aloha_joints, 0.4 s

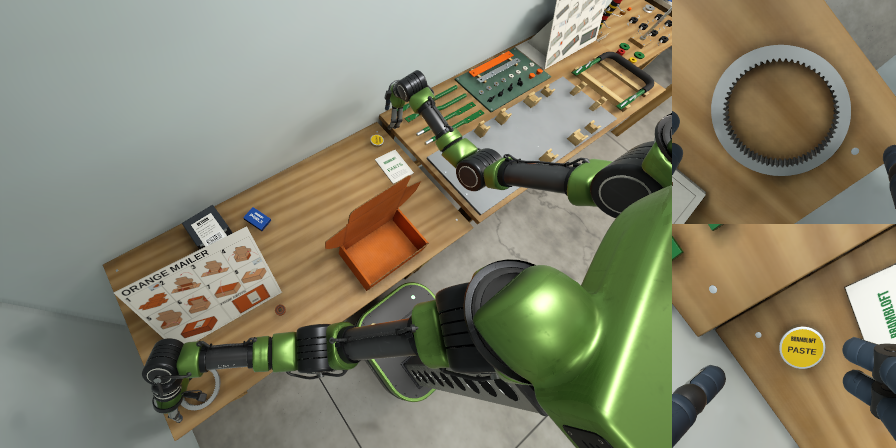R joints 4 36 67 -16 -62 -155, 751 -289 955, 5 0 -100, -90 44 -5, 76, tips 0 -47 145, 12 45 147, -12 46 147. L joints 58 34 59 -38 -81 -106, 345 777 891, 0 0 -100, -65 76 0, 126, tips 0 75 146, 12 -74 147, -12 -74 147. Torso joints 677. Base. Camera 188 445 1885, 30 -28 -91, -59 -81 5
[1.019, 0.599, 1.038, -0.666, -1.418, -1.852, 1.00, 0.000, 0.075, 0.146, 0.012, -0.074, 0.147, -0.012, -0.074, 0.147, 0.063, 0.628, 1.162, -0.279, -1.089, -2.704, 0.60, 0.000, -0.047, 0.145, 0.012, 0.045, 0.147, -0.012, 0.046, 0.147, 0.677, 0.000, 0.000, 0.000]

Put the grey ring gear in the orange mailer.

[1.020, 0.599, 1.041, -0.666, -1.422, -1.855, 1.00, 0.000, 0.075, 0.146, 0.012, -0.074, 0.147, -0.012, -0.074, 0.147, 0.016, 0.661, 0.937, -0.262, -0.935, -2.724, 0.60, 0.000, -0.047, 0.145, 0.012, 0.046, 0.146, -0.012, 0.046, 0.147, 0.677, 0.000, 0.000, 0.000]
